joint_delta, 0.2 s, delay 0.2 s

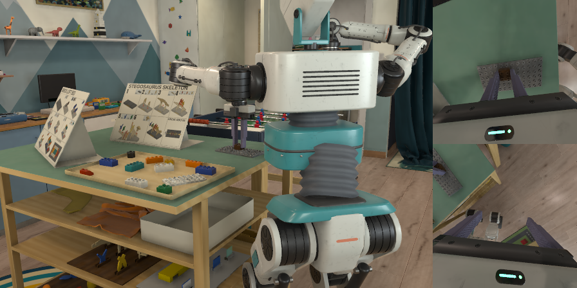R joints 127 52 -99 114 -62 99 -116, 369 -218 233, 0 0 -100, -2 -100 0, 128. L joints 95 25 -101 87 -85 81 9, 500 108 29, 0 0 -100, -79 -62 0, 30. Torso joints 250. Base. Camera -1087 533 394, 96 -20 -22, -21 -98 -2

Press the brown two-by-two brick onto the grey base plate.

R498497499495499500497500 L481495491490488483496489 B500500500
